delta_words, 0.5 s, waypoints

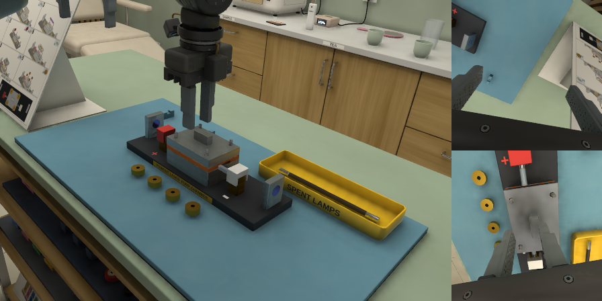R -29 279 625, 0 100 0, 63 0 77, 32. L -259 161 809, 0 100 0, -87 0 49, 110. Camera 1258, 3 48 88, 100 -7 0

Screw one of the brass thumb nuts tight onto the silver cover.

R left 63 down 51 near 36 ccw 34 L right 0 tipaway 0
